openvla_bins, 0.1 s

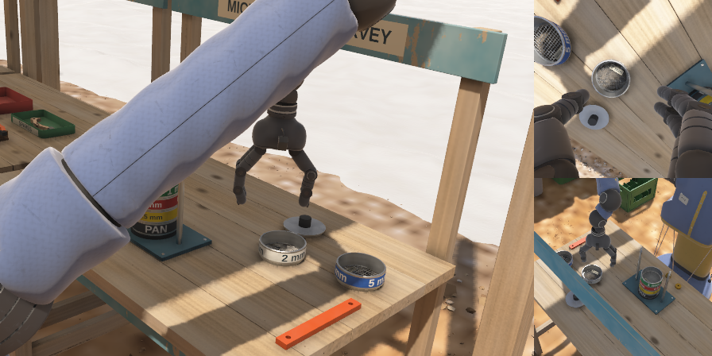R 13 37 1334, -10 93 35, -100 -9 -4, 112, tips 0 -68 177, 15 66 179, -15 67 178. Base. Camera 652, 9 -93 -36

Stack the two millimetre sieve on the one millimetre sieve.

133 138 130 128 128 128 189 128 128 128 128 128 128 128 128 128 128 128 128
